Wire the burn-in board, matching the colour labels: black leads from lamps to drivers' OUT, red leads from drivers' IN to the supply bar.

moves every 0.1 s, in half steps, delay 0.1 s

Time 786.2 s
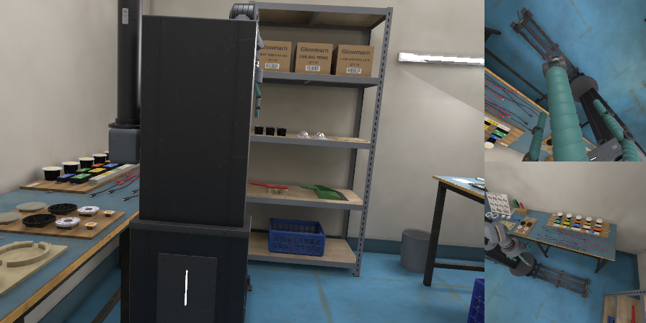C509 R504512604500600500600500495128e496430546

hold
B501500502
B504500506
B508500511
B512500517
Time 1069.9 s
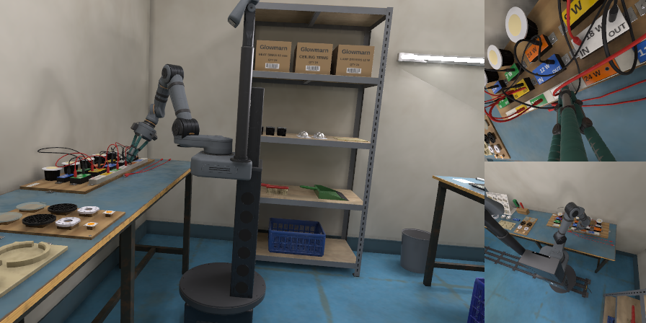C509 R356578676460586469483526595009e411468672

hold
hold
hold
R500498500
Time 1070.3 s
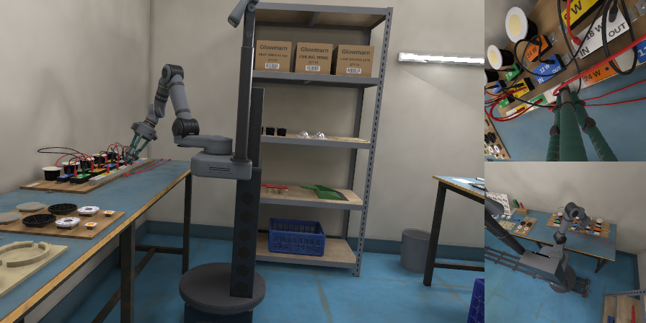C509 R356578676460586469483526595023e411468672

R505480507500498498500
R513454516503496495500
R524426533510490488500
R532406549517484479500
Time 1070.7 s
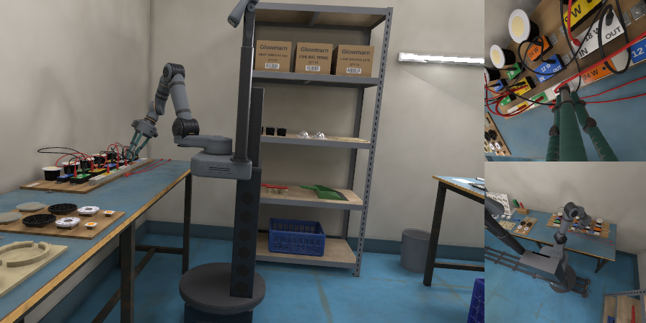C509 R358571679463588470481525595023e416465668

R536412569524478472500
R534430586531476467500
R530456598535476466500
R527478605536474470500
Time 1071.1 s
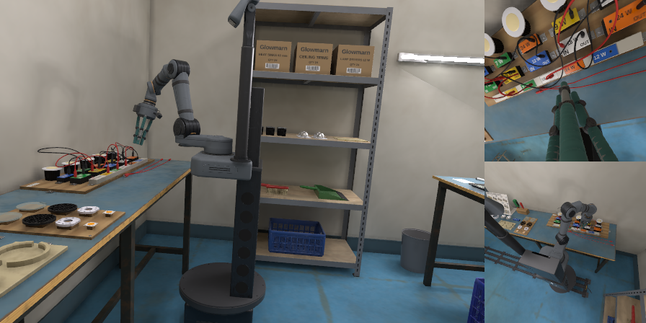C509 R366553695487598485470510595023e417464669

R526496611536474472500
R525508613538474471500
R523518614540474475500
R521524614543472477500
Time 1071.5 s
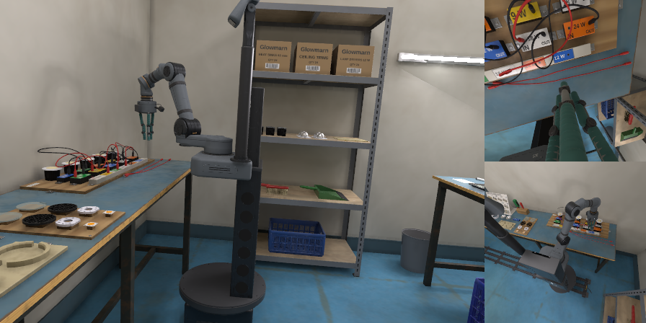C509 R372553719509599512452494588023e410467675

R521528614545474478500
R517532613545474480500
R514532611546472484500
R514534611546472486500
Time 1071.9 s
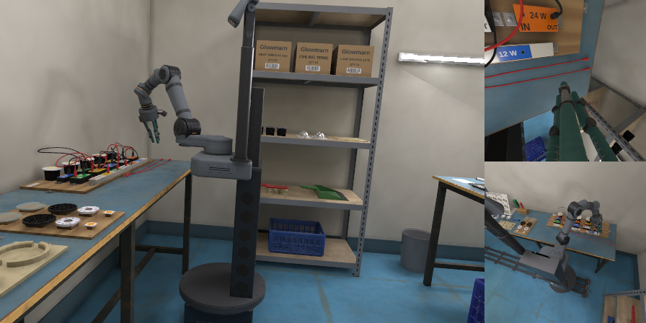C509 R376559745518587545434476571023e405471678

R513536605547474488500e474536512
R508536600545474491500e475552508
R506534588539476494500e484564511
R508532576534480494500
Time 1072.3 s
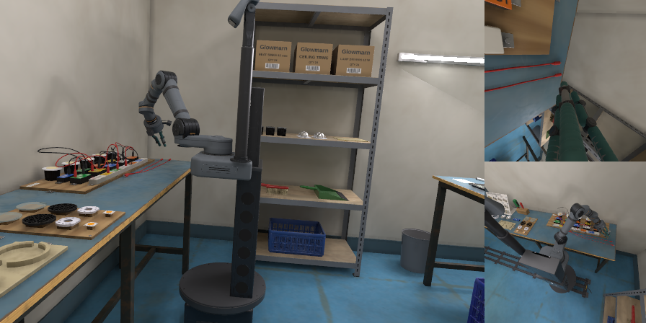C509 R379566768513566574420463547023e400481681

R508526560528484497500
R505520542520488499500
R504514524512492500500
hold
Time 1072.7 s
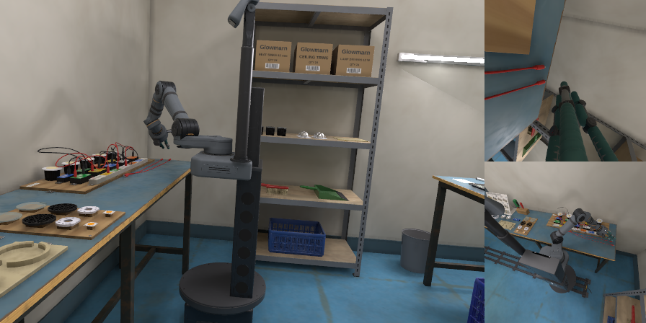C509 R381571780506551586415457532023e400490685

hold
hold
R502506500
R511524502
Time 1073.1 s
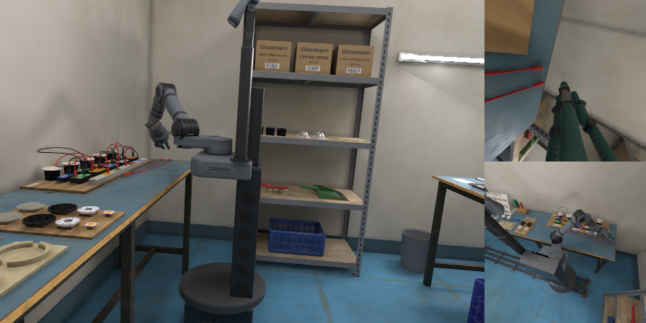C509 R381571780505550586415457530023e400490685

R521546503
R523558502500502500500
R518560501
R512550502
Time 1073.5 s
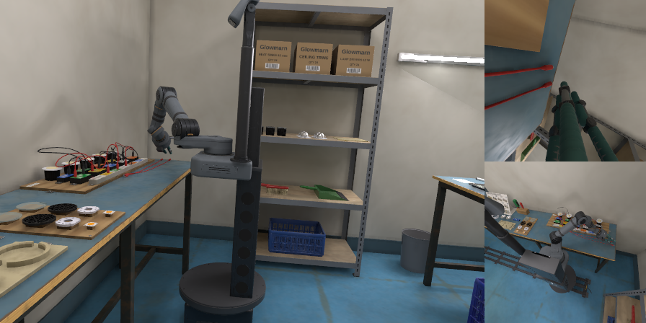C509 R385582781506550586415456531023e400498689

R506538501
R502526500
R500518500
R500510500
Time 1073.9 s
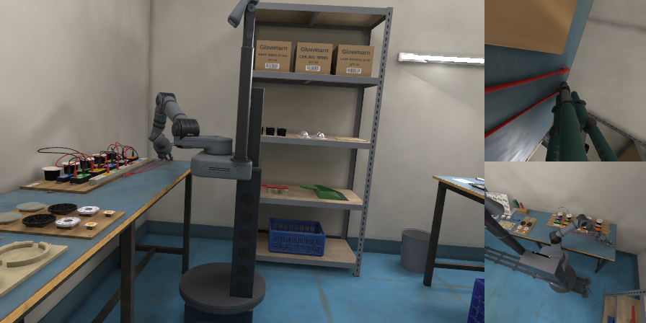C509 R386589781506550586415456531023e399503691

hold
hold
R500506500498500498490
R500506500498500500490
